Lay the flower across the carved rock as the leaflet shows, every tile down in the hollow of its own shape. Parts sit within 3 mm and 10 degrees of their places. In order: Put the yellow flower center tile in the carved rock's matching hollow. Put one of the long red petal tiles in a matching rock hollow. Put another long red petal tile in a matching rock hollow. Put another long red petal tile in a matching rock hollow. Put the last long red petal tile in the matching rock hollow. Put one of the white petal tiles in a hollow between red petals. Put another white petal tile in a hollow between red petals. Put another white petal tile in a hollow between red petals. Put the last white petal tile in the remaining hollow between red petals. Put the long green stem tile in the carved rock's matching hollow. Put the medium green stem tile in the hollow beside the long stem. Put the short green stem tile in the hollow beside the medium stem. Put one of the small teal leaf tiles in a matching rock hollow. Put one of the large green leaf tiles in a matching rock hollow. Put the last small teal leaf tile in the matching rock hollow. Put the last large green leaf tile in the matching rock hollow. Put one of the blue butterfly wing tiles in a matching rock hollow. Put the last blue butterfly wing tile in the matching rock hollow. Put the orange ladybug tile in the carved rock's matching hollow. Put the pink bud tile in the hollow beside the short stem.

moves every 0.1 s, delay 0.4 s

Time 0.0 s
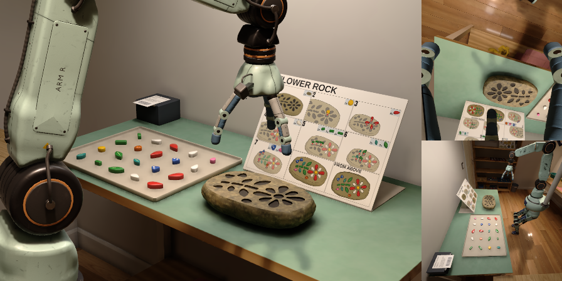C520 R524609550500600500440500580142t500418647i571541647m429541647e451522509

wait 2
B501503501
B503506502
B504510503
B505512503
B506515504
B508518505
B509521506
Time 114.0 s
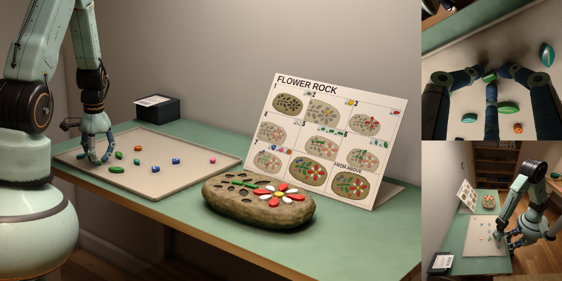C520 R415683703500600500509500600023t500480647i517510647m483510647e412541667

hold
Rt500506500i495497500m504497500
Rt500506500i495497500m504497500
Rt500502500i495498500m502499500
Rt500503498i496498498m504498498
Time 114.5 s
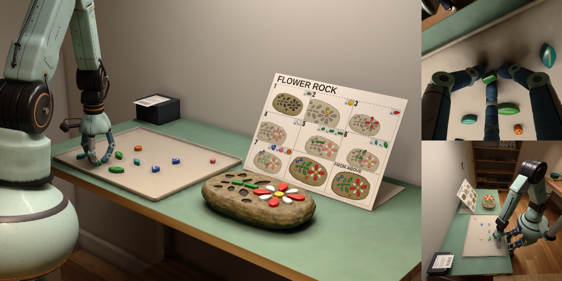C520 R415683703500600500509500600019t500483647i515509647m484509647e412541668

Rt500504498i495498497m505497497
Rt500504498i496498497
R500496500i497498498
R500490499
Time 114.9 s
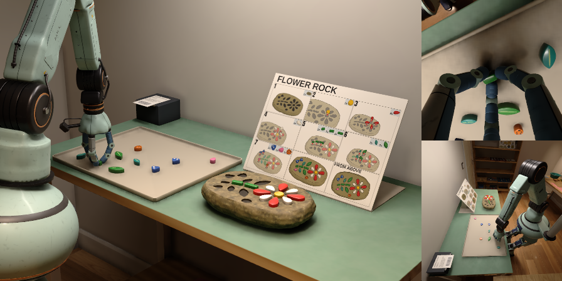C520 R415683703500600500509500600012t500486647i512507648m487508647e412541667

R506482496500499500500
R515476491500498500500
R525475483500497500500
R534477476500496500500
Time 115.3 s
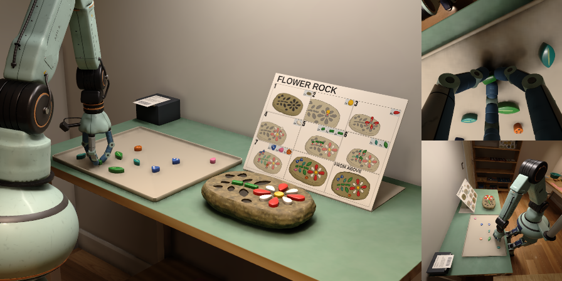C520 R415681703500600500509500600011t500487647i511506647m487508647e411540666

R540481473499496500500
R544484471499495500500
R544488470499495499500
R545491469499495499500
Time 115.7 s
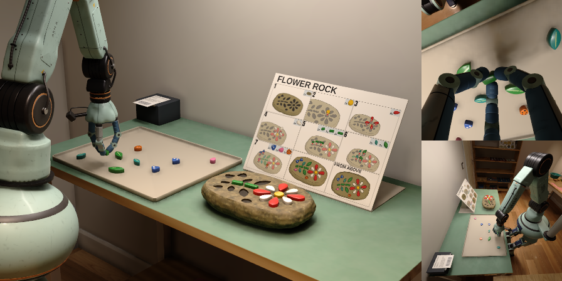C520 R423672698500600501505499600011t500487647i511506647m487508647e413534658

R545493470500495499500
R546494470500495499500m503496498
R546496469499495499500
R546498470499495499500
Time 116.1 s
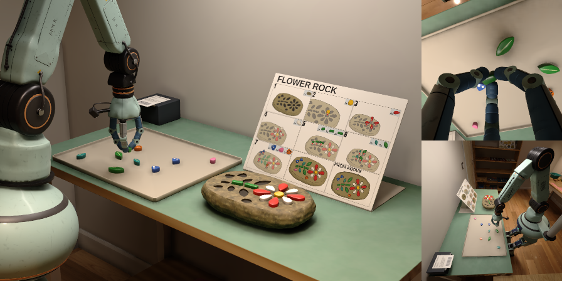C520 R445665683499600500497500600011t500487647i511506647m487508647e418529644

R546499470499495500500
R546500469499495500500
R547501469499495499500
R546501469499495499500
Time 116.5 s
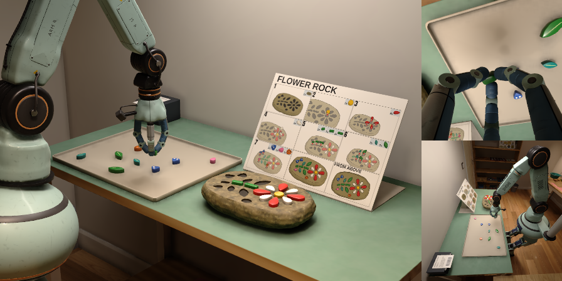C520 R465663670500600501489499599011t500487647i511506646m487507647e424530639

R546500469499495499500
R547500469500495499500
R544502471500496499500
R540504473499496499500
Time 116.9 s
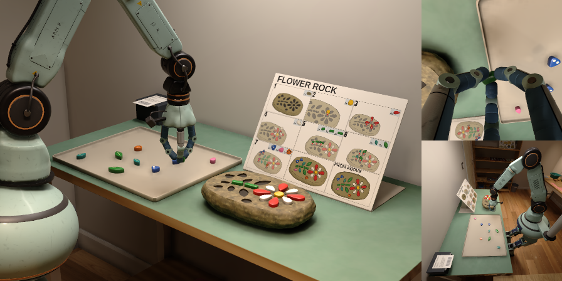C520 R482663659499600501483499598011t500487647i511506646m487507647e431532637

R532505479499496499500t500504498i498499499
R522507486
R513506492500499499500
hold
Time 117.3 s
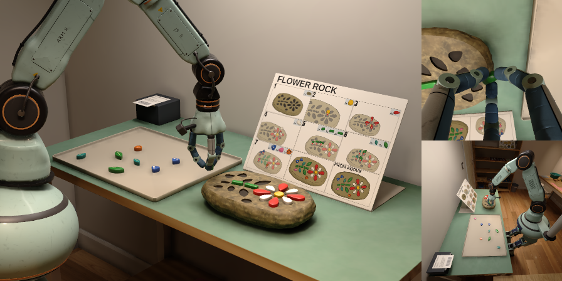C520 R501663646499600501476499597011t500487647i511506646m487507647e442537633

hold
hold
R499503500499497500500
R499507499499496500500
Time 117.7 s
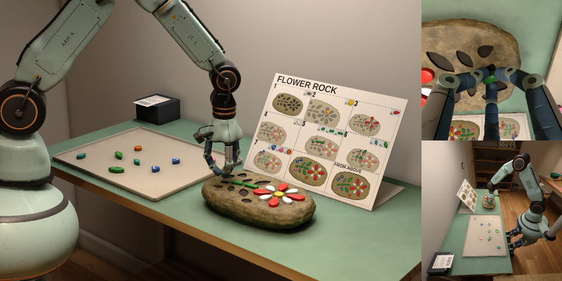C520 R510666640500600500473499596011t500487647i511506646m487507647e449541631

R499508500500497500500
R500507500
R500506500
R500504500
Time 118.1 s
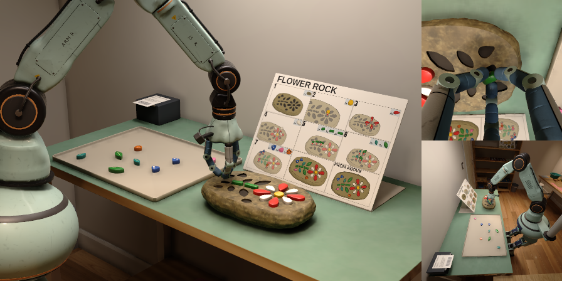C520 R509667640500600500470500595011t500487647i511506646m487507647e449541631

hold
R500501500
hold
hold
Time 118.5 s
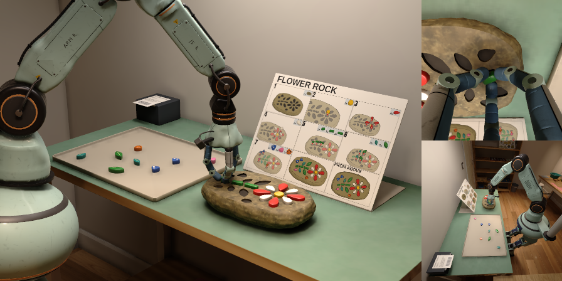C520 R509670640500600500469500595011t500487647i511506646m487507647e451543631

Rt500503498i499499499m503497498
Rt500501500i500499500m501499500
R500499500t500499500i501501500m499501500
Rt500497500i503502500m497502500
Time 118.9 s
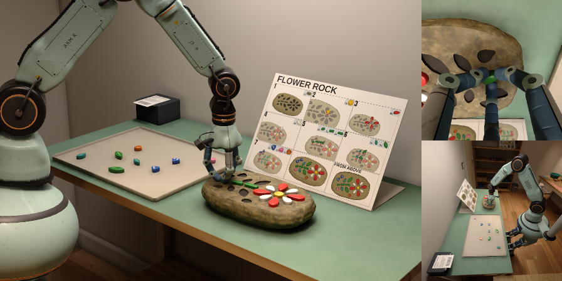C520 R509670640500600500469500595011t500487647i511506646m487507647e451543631

Rt500495500i505503500m495502500
Rt500491500i507504500m493504500
Rt500494500m496502500
hold
